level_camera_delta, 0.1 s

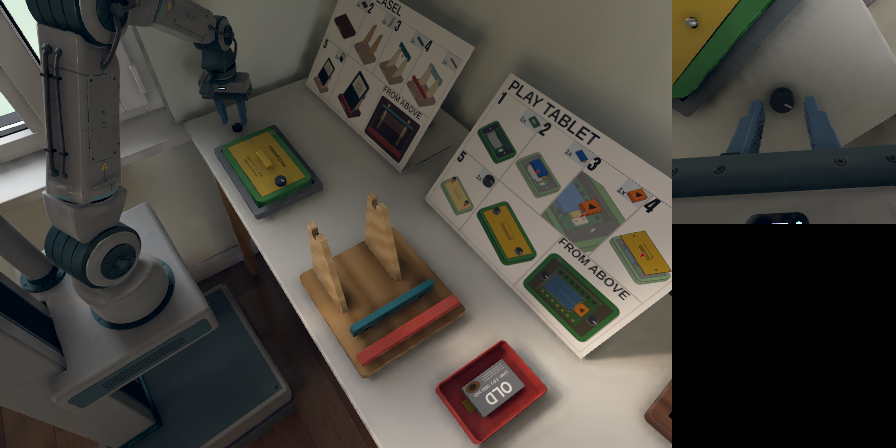R -268 678 840, 0 100 0, -100 0 10, 38. Camera 1473, -1 80 60, 100 2 0

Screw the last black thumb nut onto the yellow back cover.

R502515500500500500500
